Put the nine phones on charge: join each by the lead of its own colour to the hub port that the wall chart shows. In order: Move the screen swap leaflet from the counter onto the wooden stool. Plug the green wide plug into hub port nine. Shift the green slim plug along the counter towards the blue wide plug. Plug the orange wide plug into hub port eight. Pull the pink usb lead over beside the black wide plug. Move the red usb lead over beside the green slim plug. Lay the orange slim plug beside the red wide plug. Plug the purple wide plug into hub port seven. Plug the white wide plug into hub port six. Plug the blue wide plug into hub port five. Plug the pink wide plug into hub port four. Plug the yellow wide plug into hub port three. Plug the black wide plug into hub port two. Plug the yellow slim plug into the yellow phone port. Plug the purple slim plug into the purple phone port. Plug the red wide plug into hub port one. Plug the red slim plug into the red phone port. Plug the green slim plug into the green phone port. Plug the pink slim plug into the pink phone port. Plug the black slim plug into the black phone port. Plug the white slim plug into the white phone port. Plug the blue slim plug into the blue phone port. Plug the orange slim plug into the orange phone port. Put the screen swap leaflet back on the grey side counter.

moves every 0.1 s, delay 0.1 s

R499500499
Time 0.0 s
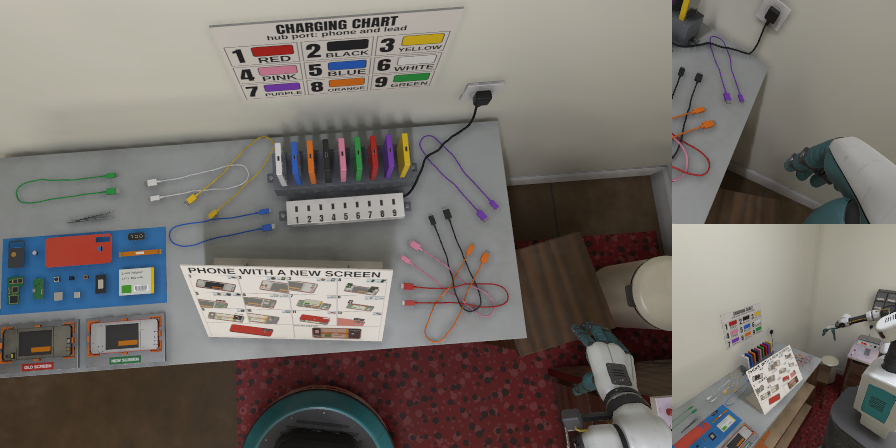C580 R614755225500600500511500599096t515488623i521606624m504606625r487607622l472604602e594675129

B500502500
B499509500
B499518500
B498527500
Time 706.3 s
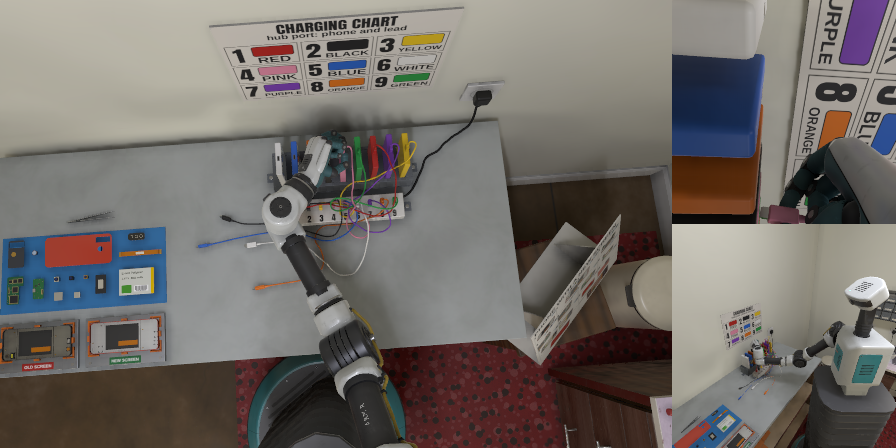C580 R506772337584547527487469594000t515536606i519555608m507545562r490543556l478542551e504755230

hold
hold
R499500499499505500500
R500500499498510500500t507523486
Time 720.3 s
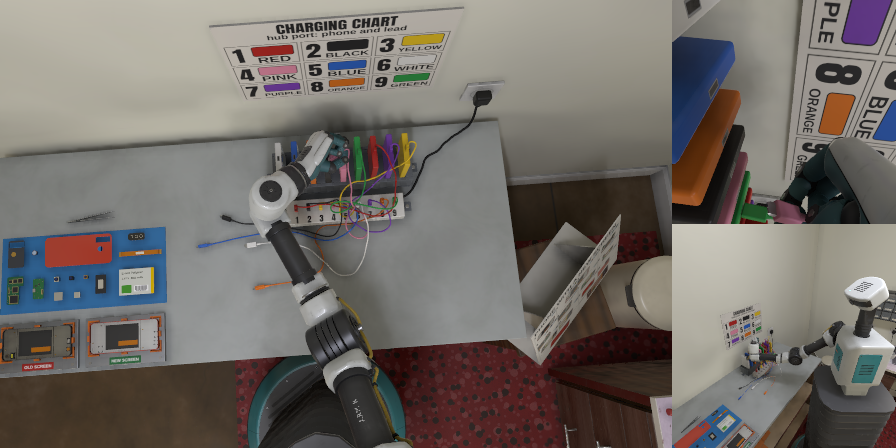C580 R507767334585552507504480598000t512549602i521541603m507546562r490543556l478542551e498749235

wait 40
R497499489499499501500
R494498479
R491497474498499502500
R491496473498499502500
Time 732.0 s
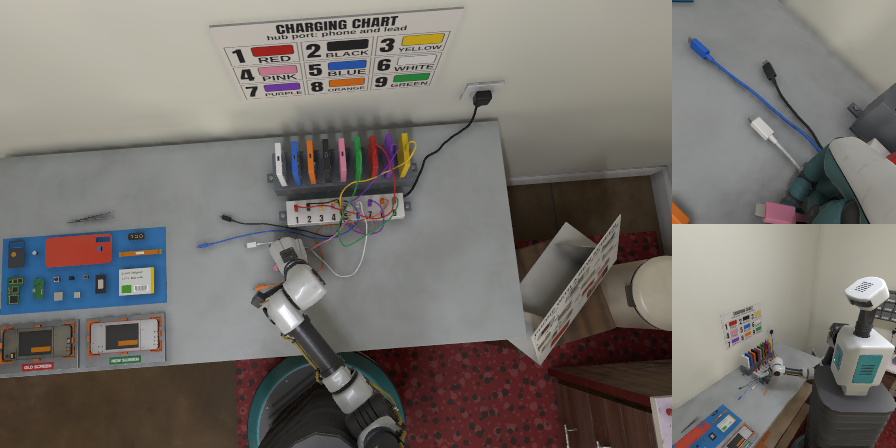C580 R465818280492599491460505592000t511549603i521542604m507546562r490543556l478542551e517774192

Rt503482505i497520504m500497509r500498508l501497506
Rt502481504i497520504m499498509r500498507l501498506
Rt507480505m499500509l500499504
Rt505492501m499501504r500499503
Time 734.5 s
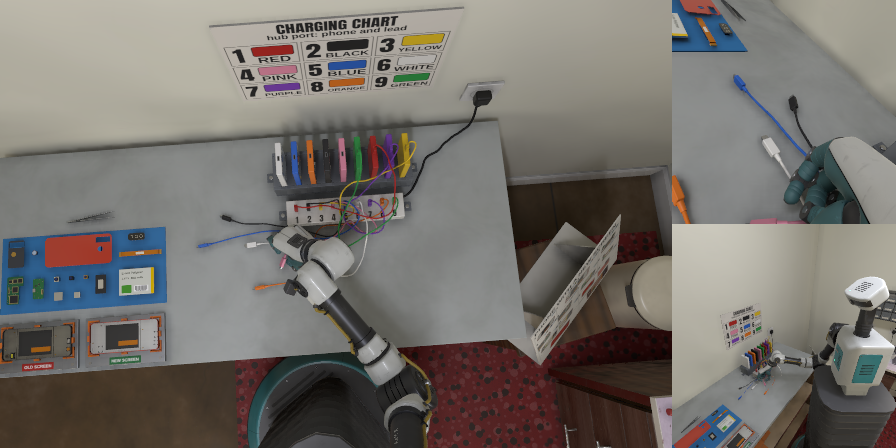C580 R466811282479595477427500569011t517529607i518565608m506544574r490540566l478539560e534768208

R500497501498494504500
R500499500
hold
hold
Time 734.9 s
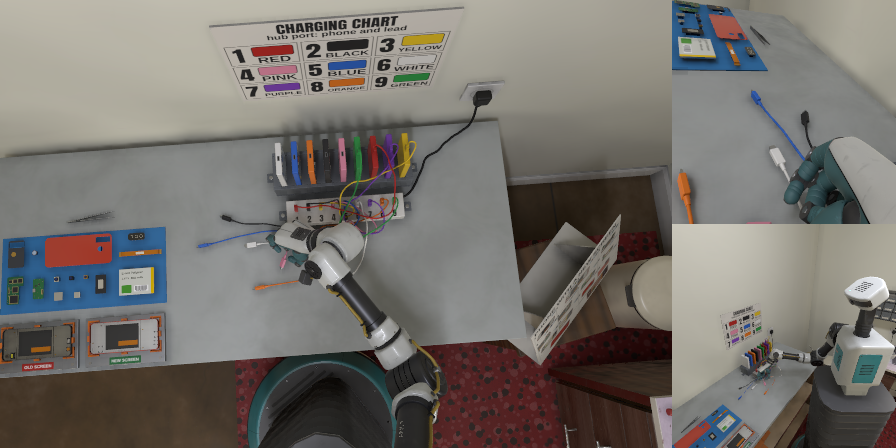C580 R467809283475593472420497559011t517529607i518565608m506544574r490540566l478539560e537765213

hold
hold
hold
hold
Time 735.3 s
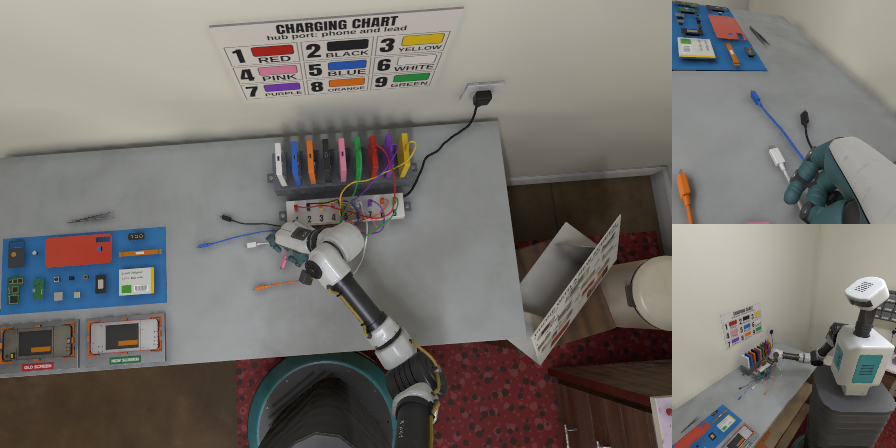C580 R467809283475593472420497560011t517529607i518565608m506544574r490540566l478539560e537765213

hold
hold
hold
hold
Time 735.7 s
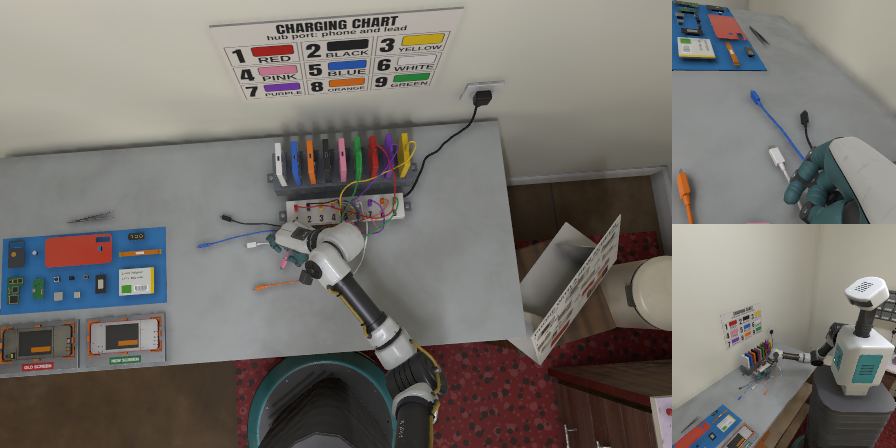C580 R467809283475593472420497560011t517529607i518565608m506544574r490540566l478539560e537765213

R498502498502499494500t500502500i500498500
R496503496504499487500t500503499i500497499m500500499
R493502495506499480500t500501500i500499500m500499500
R493503494507499476500t501504498i501496498m500500499r500500499l500500499
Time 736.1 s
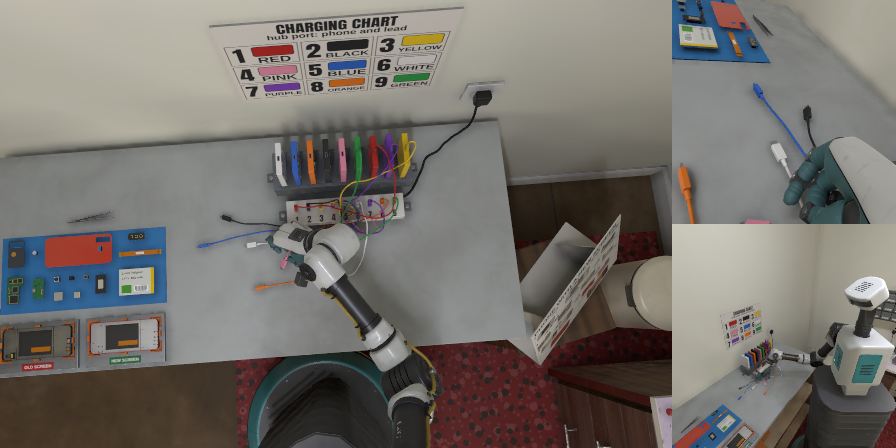C580 R467810283483595474419502559009t517530606i518564607m506544574r490540566l478539560e533767212

R494503494508499476500t500499500i500500501m500500501r499500500l501500500
R495503495507499478500t500502499i500497499m500500499r500500499l501500499
R497504496505499484500t500498501i500501501m500500501r500500501l500500501
R498506497503499490500
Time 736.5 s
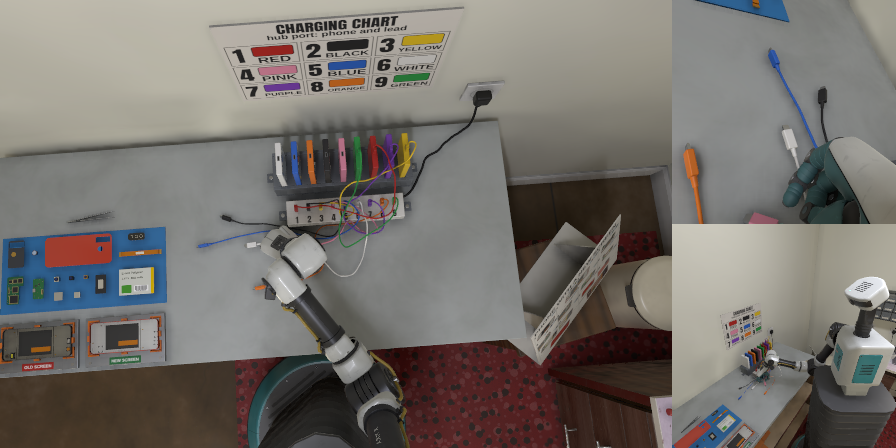C580 R466811281515597483423522559006t518532606i518562607m506543574r490540566l479539559e514770207

R501508497501500495500i500502501
R501509497
R501507498
hold
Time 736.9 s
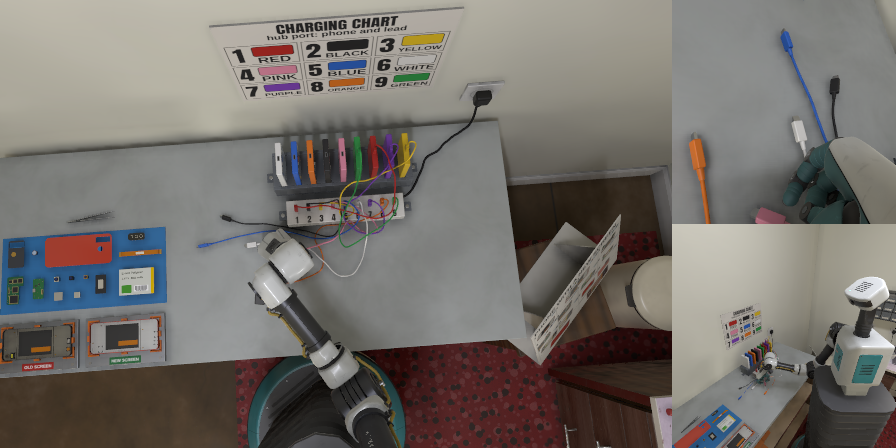C580 R466814280524596485425528560008t518531606i518564608m506543574r490540566l478539560e510770205

hold
hold
hold
hold
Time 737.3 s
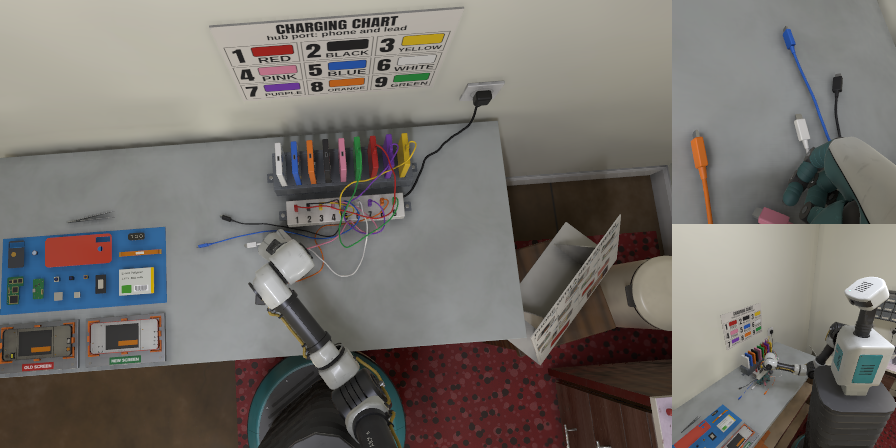C580 R466814280524596485425528560008t518531606i518564608m506543574r490540566l478539560e510770205

R500501500
hold
hold
hold
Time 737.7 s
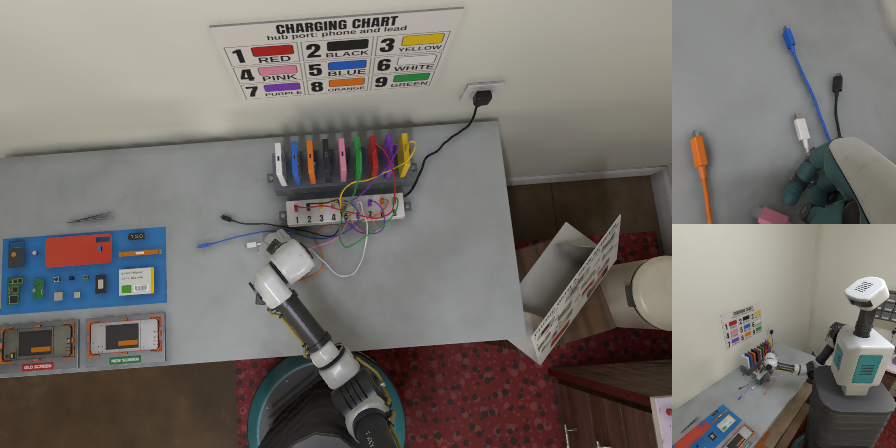C580 R466814280524596485425528560008t518531606i518564608m506543574r490540566l478539560e510770205

hold
R500502499498502500500
R501504499496503499500
R502505499495503499500
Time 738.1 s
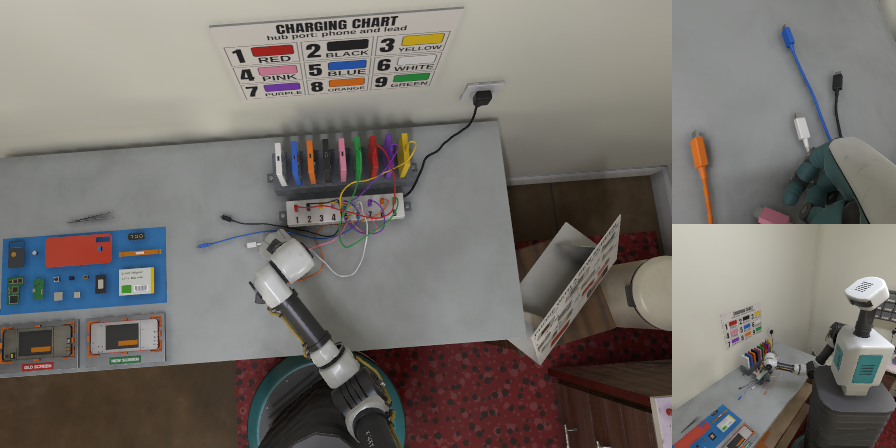C580 R466815280524596483426529560008t518531606i518564608m506543574r490540566l478539560e510770205

R502505499496503500500
R501505498
R500505498
R500504498
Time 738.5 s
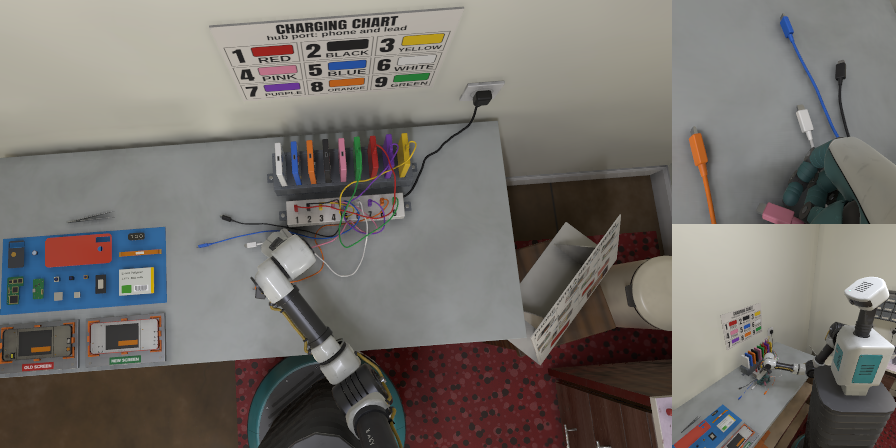C580 R467817280523595478428532561008t518531606i518564608m506543574r490540566l478539560e510769207

hold
hold
R500502498502498502500
R500503498504496505500t500505500i500495500
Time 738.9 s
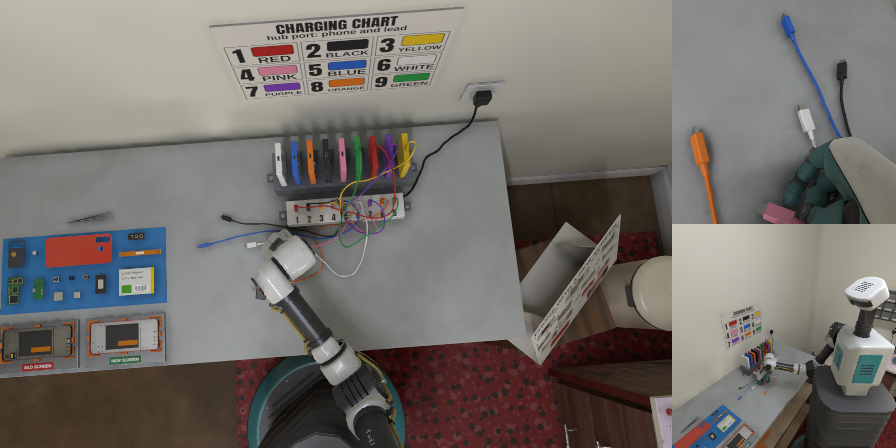C580 R467817280523595478428532561008t518531606i518564608m506543574r490540566l478539560e510769207

R500503498504496504500
hold
R500501499i501495500
Rt500501498i501496498m500500499r500500499l501500499
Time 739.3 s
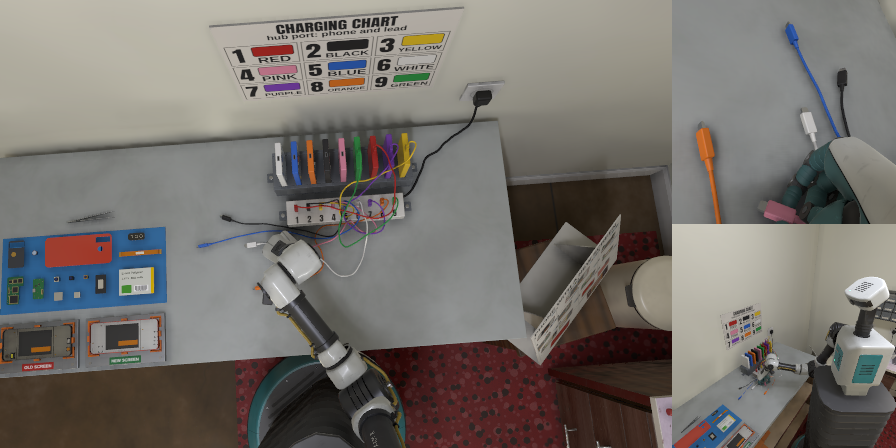C580 R467818279520597483424526559002t518535607i518560608m506543574r490540566l478539560e513771205

Rt501506496i502492495m500500497r500500497l501500497
Rt501510494i502490493
Rt501512494i502488494m500500497r500500497l501500497
Rt501511495m500500497r500500497l501500497
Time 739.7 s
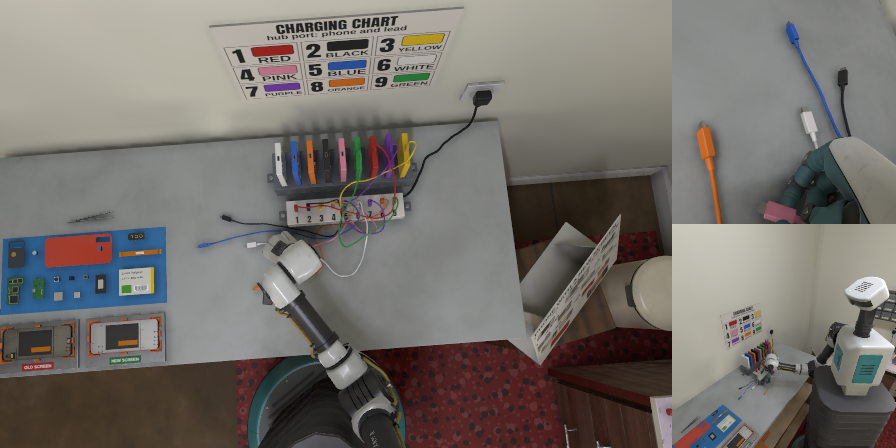C580 R467818279520597483424526559000t518535605i519557606m506543571r490540563l479539557e513771204

Ri501489495m500500497r500500497
Rm500500497r500500497l500500498
Rm500500497r500500497l500500498
hold
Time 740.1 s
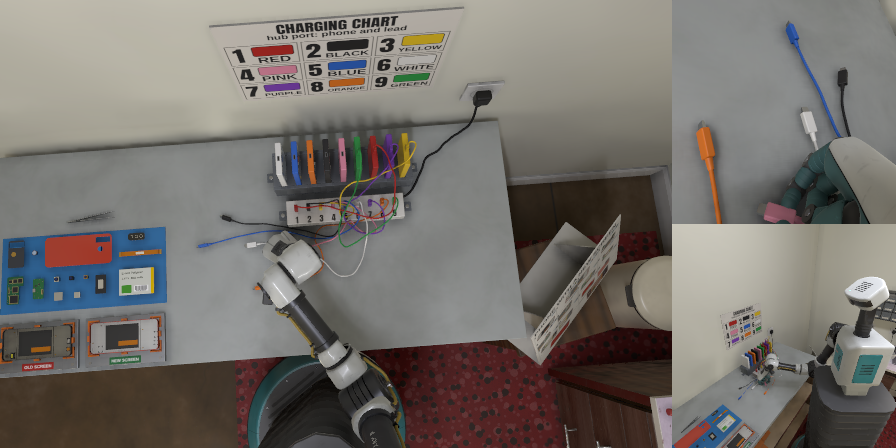C580 R467818279520597483424526559000t517535606i519557607m506543568r490540560l479539554e513771204

R499500499m500500497r500501498l500501498
R499497499
R499494499
R500491500m500501498r499501499l500501499
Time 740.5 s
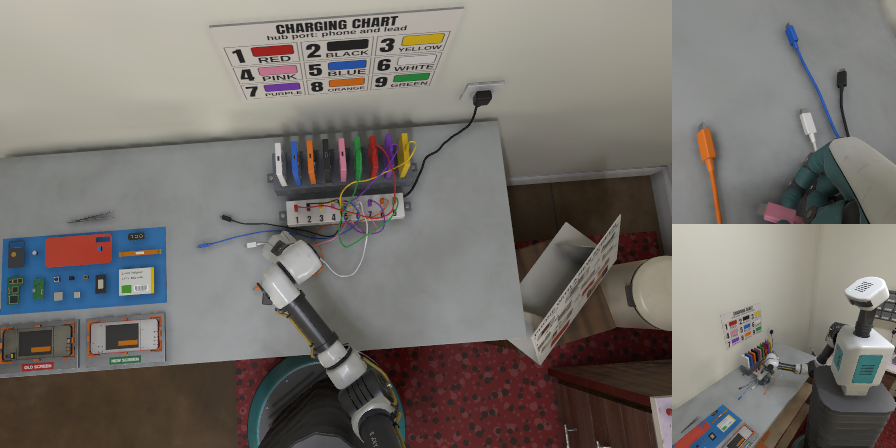C580 R467817279520597483424526559000t517535606i519557607m506543565r491540558l479540552e513771204

R500490500
R500488500
R499487499m500501499r500501499l500501499
R499491499
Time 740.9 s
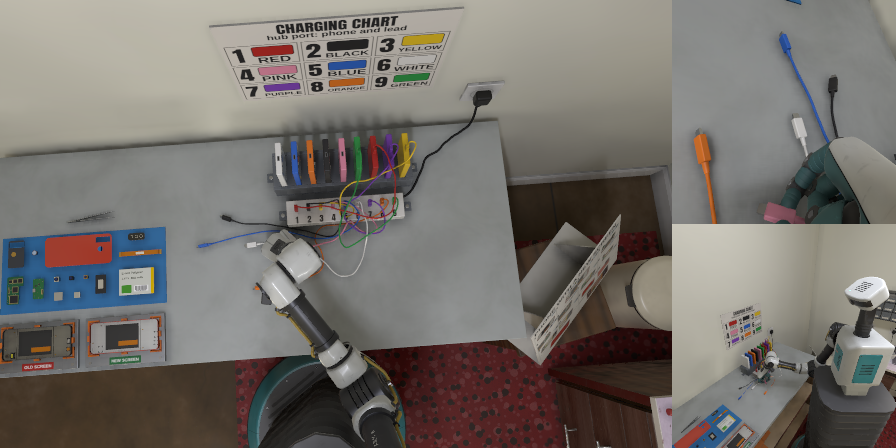C580 R467812279520597483424526559000t517535606i519557607m506544563r490541557l478541552e514770205

R499497499
Rr500502499
hold
R500500499
R500495499
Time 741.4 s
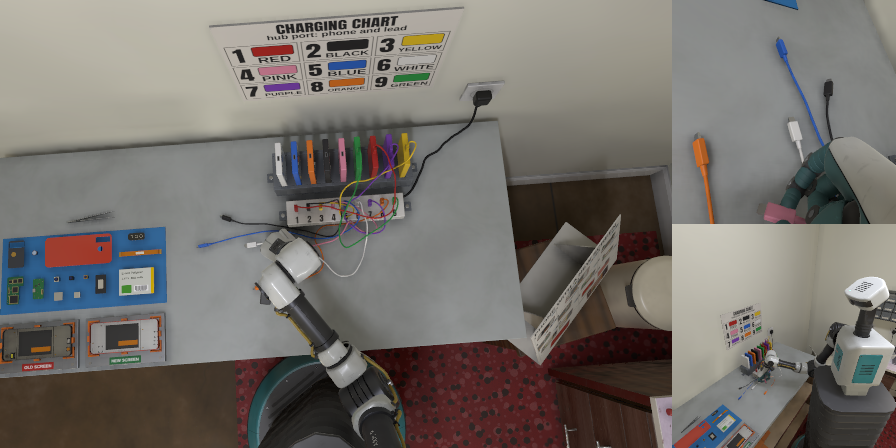C580 R467810279520597483424526559001t517535606i519557607m506545562r490543556l478542551e513770206

R500487499
R499478499
R499472500501501501500
R501473500508503505500
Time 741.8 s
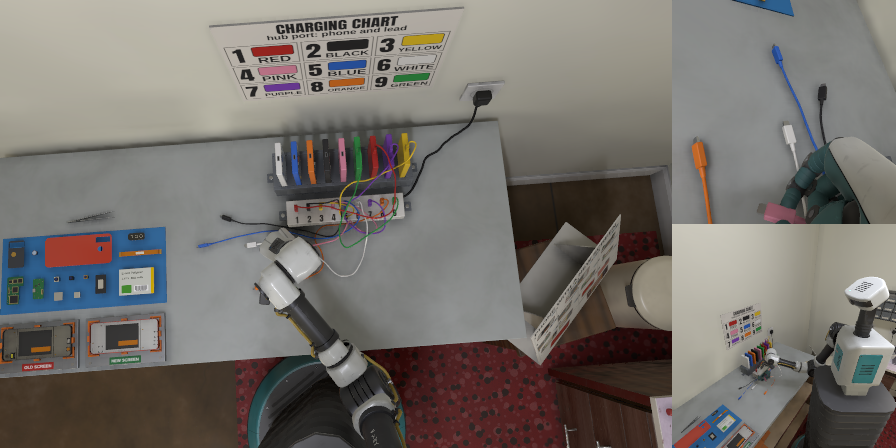C580 R467805279520597483424526559001t517535606i519557607m506545562r490543556l478542551e514770207

R503478501516505509500
R508478503524508511500
R514474506529512511500
R522469513530516504500
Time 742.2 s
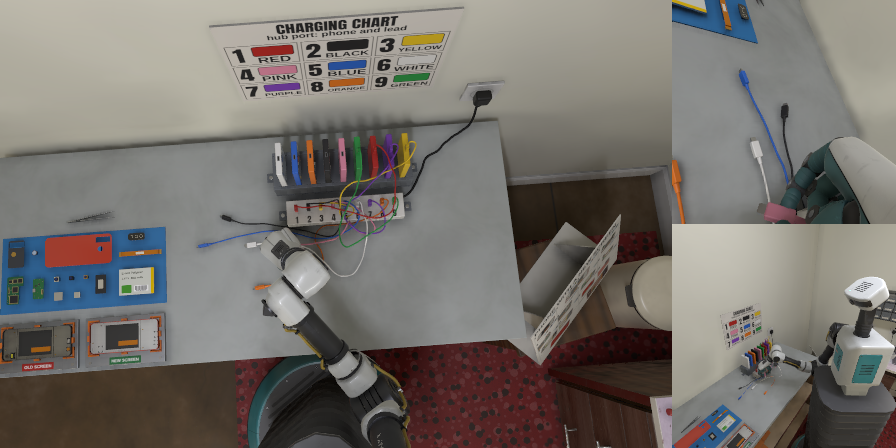C580 R468794281509600503427504568001t517535606i519557607m506545562r490543556l478542551e520772200

R529466520527521494500
R532466524521524485500
R533469524516527480500
R530472521514528478500
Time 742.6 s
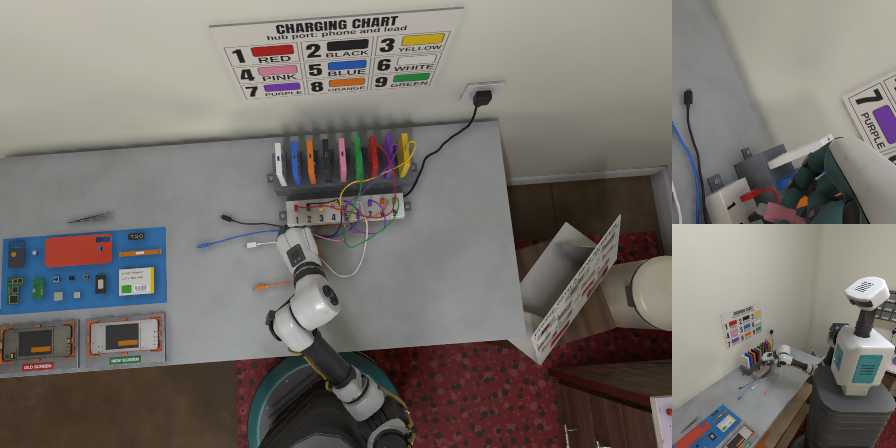C580 R480780289520591536447479582001t517535606i519557607m506545562r490543556l478542551e521774191

R526475516513527477500
R521477512513526475500
R517481511513525475500
R514486520512520479500
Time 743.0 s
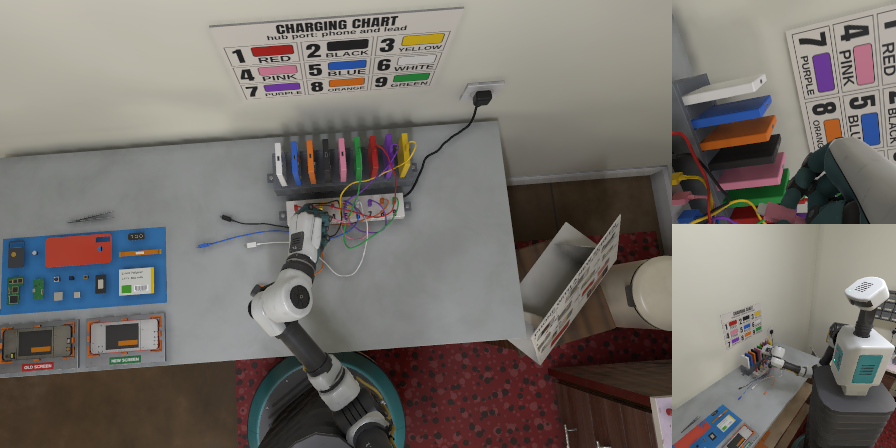C580 R494768297560571536474475593001t517535606i519557607m506545562r490543556l478542551e509772196

R513492533509513486500
R514496546505507492500
R514499554
R514499557
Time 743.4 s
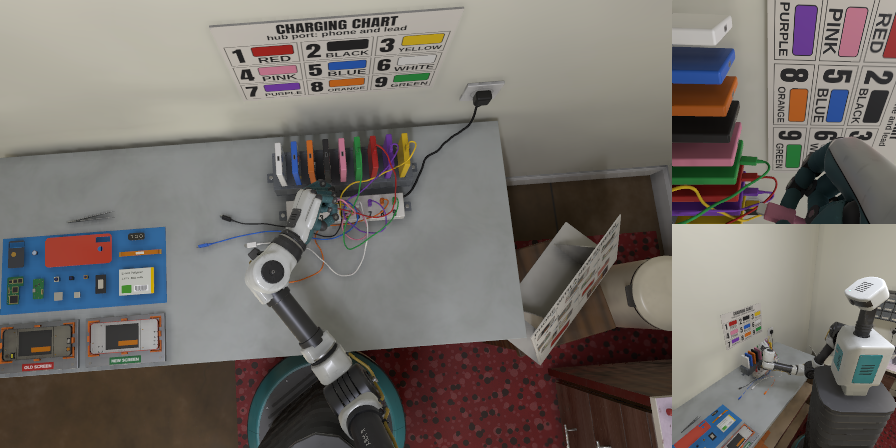C580 R502763313582550528488467594001t517535606i519557607m506545562r490543556l478542551e507765215

R512500554499500500500
R507506543492500500500
R501514529484499500500
R498516518483499500500
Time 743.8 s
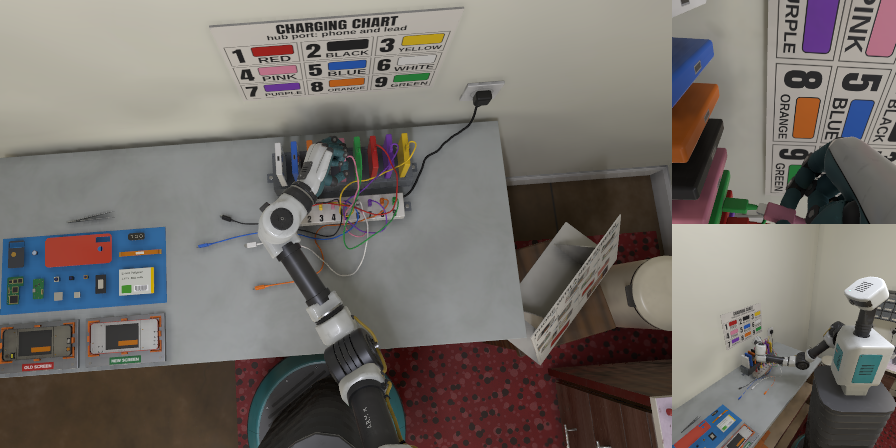C580 R506763332582551525489472595001t517535606i519557607m506545562r490543556l478542551e506758227

R498513511487499499500
R499507505492499500500
hold
R499500499
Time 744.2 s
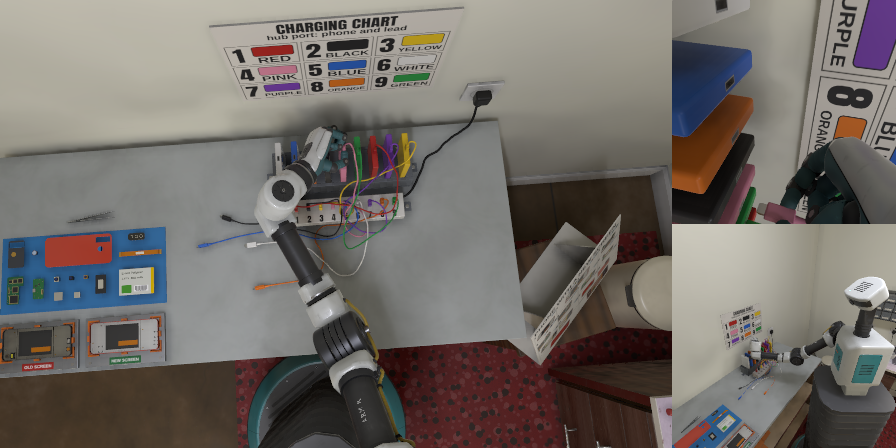C580 R506769337583554515488491599001t517535606i519557607m506545562r490543556l478542551e501751234

hold
hold
R499503498500502500500
R500506498500504500500
R500506498501504500500
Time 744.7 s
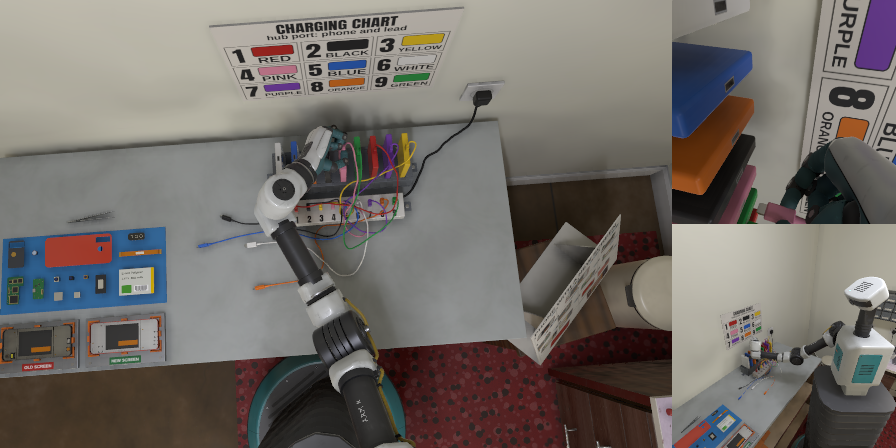C580 R506769337582555514489492599001t517535606i519557607m506545562r490543556l478542551e501750234

R500505499
R500504499500501500500
hold
hold
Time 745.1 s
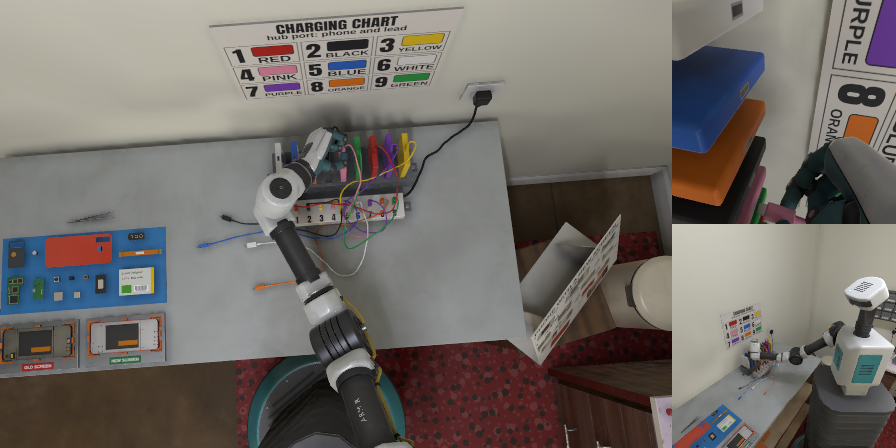C580 R506771337583555511492491599001t517535606i519557607m506545562r490543556l478542551e500749235

hold
hold
R500500498
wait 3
R500500498500502499500t502513493i502488493
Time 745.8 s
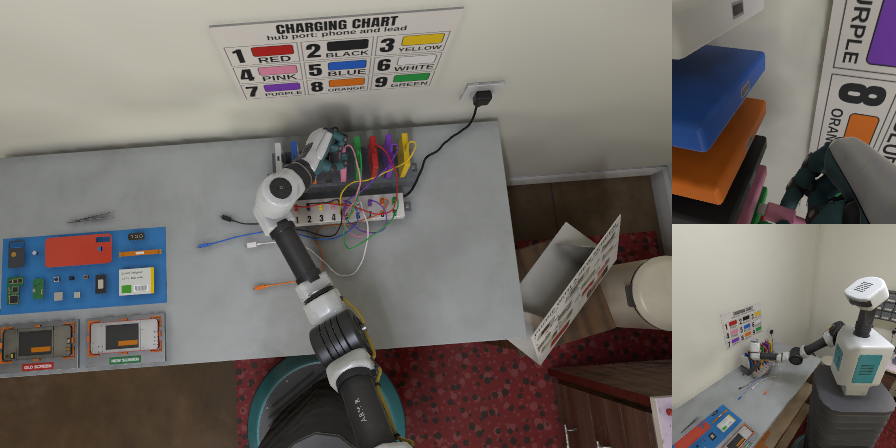C580 R506771337583555511492491599001t517535606i519557607m506545562r490543556l478542551e500749235

R500501498500504499500t502515491i503486491
R500501499500503500500t503516491i502484490
R500501499
R500502499
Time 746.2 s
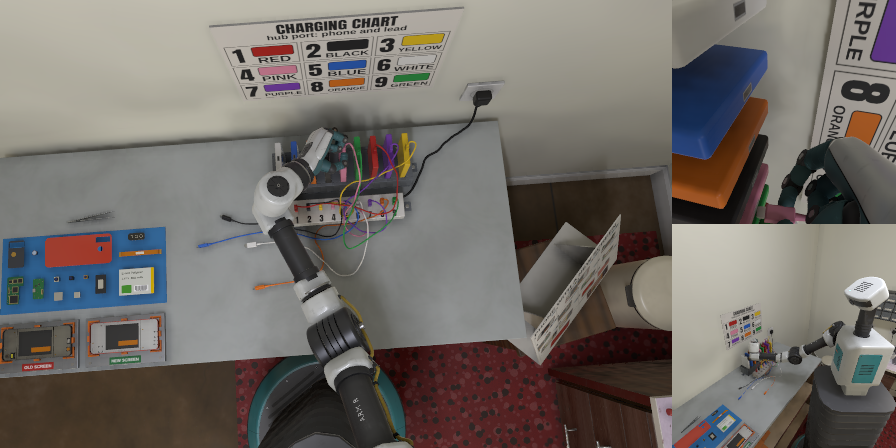C580 R506772336584554508496491600000t516536605i520557607m506545562r490543556l478542551e498748236

R500503499
hold
R499503499
hold
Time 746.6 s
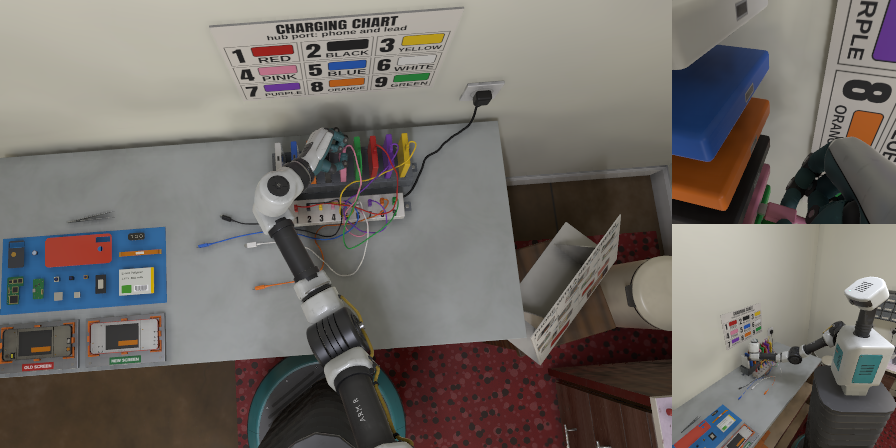C580 R506772337583555508496491600000t517536605i519557607m506545562r490543556l478542551e498748236

hold
hold
R500503498500497498500t503519490i504482488
R499503498500494495500t503519489i504481487
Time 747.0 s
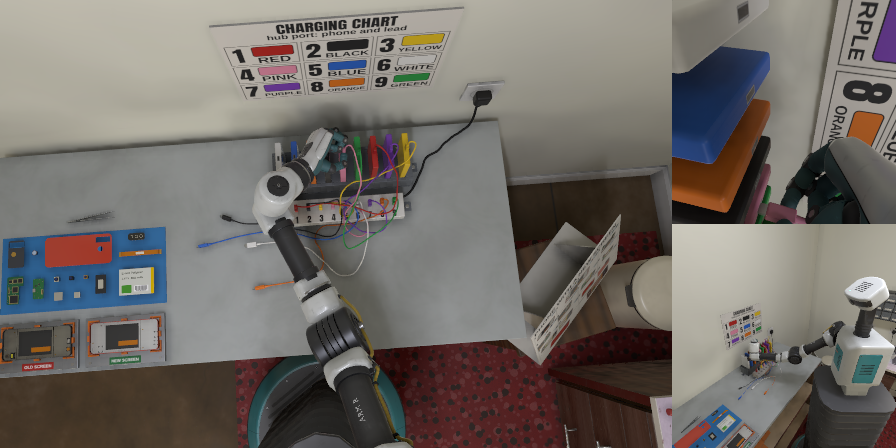C580 R506772337583555508496491600000t517536605i519557607m506545562r490543556l478542551e498748236

R499504498501494494500t504519489
R499504497501496494500
R499504497500501494500
R498505498500505494500
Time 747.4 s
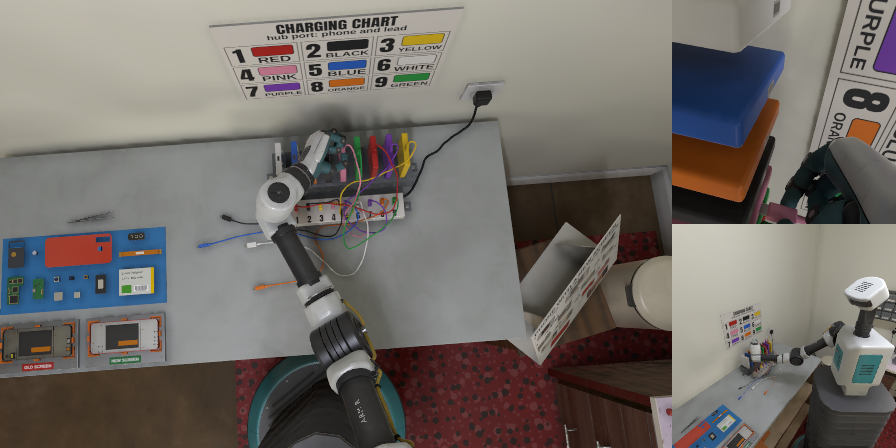C580 R506772337586549515489491599000t516536605i519557607m506545562r490543556l478542551e500750234

R498505498500503496500
R499505497500498499500
hold
hold
